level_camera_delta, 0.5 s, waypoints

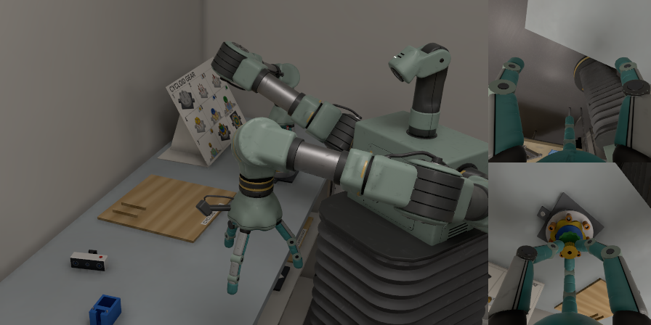R 141 750 1734, 0 100 0, -21 0 -98, 21, tips 0 -18 146, 17 9 146, -16 9 146. L 34 611 881, 0 100 0, -55 0 83, 142, tips 0 82 147, 71 -41 147, -71 -41 147. Base. Camera 842, 1 42 91, 100 -3 0

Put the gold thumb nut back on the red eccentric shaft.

R500499499500649500485t500507497i490495495m510494495 L500500500500500500500 B500500500
